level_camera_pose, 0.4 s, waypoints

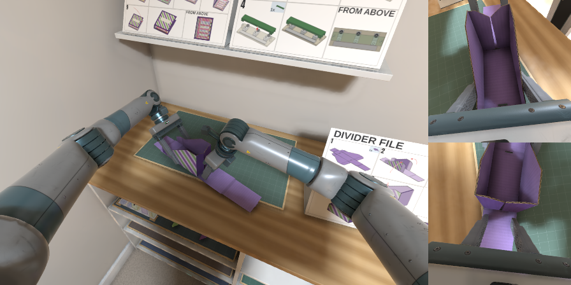R -13 618 493, -28 93 23, 64 0 77, 56. L -122 622 583, 52 74 -42, -63 0 -77, 88. Base. Head 10 43. Camera 649, 0 69 73, 100 0 0
R497655373472593523564500577056 L469655396552574458437500423088 B500500500 E500500

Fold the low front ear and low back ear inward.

R497654373451577540564500577107 L469656396552574458437500423083
